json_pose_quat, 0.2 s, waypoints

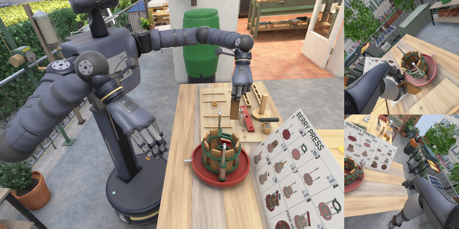R 538 -289 386, 0 0 -100, 100 0 0, 96, tips 15 -12 123, 21 106 124, 4 106 125, -13 107 122, -28 104 102. L 606 186 274, 0 0 -100, -36 93 0, 5, tips 15 -36 124, 24 -56 125, 6 -56 125, -10 -43 56, -22 -42 51. Base. Camera 842 -534 745, -51 62 -59, 81 58 -10
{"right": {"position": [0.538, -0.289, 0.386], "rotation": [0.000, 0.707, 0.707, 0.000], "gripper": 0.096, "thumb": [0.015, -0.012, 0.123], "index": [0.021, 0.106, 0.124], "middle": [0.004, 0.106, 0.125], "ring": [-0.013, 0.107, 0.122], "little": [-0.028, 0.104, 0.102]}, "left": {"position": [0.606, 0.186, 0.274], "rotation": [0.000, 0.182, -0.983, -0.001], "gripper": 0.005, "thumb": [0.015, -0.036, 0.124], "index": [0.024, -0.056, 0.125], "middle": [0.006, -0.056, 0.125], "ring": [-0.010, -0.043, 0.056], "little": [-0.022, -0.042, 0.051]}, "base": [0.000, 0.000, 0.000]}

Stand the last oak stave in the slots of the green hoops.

{"left": {"position": [0.610, 0.128, 0.282], "rotation": [-0.001, 0.105, -0.994, 0.001], "gripper": 0.000, "thumb": [0.017, -0.051, 0.119], "index": [0.023, -0.050, 0.123], "middle": [0.005, -0.050, 0.122]}}
